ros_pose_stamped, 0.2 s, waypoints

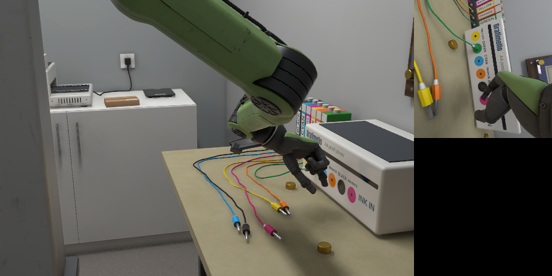R 242 -632 79, -53 -36 -77, 50 -86 6, 16, tips 16 25 125, 15 69 126, 6 43 74, -10 40 66. Base. Camera -617 -187 461, 94 -21 -28, -22 -98 -1
pose: {position: {x: 0.2421, y: -0.6315, z: 0.0785}, orientation: {x: 0.910, y: 0.234, z: -0.322, w: 0.116}}
gripper: {position: 0.0162}
thumb: {thumb_x: 0.0157, thumb_y: 0.0248, thumb_z: 0.1246}
index: {index_x: 0.0150, index_y: 0.0690, index_z: 0.1257}
middle: {middle_x: 0.0063, middle_y: 0.0430, middle_z: 0.0738}
ring: {ring_x: -0.0100, ring_y: 0.0399, ring_z: 0.0657}
base: {forward: 0.0000, left: 0.0000, turn_left: 0.000}

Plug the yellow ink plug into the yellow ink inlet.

pose: {position: {x: 0.2134, y: -0.6198, z: 0.0717}, orientation: {x: 0.921, y: 0.154, z: -0.348, w: 0.088}}
gripper: {position: 0.0161}
thumb: {thumb_x: 0.0154, thumb_y: 0.0247, thumb_z: 0.1246}
index: {index_x: 0.0148, index_y: 0.0685, index_z: 0.1258}
middle: {middle_x: 0.0063, middle_y: 0.0432, middle_z: 0.0734}
ring: {ring_x: -0.0100, ring_y: 0.0401, ring_z: 0.0654}
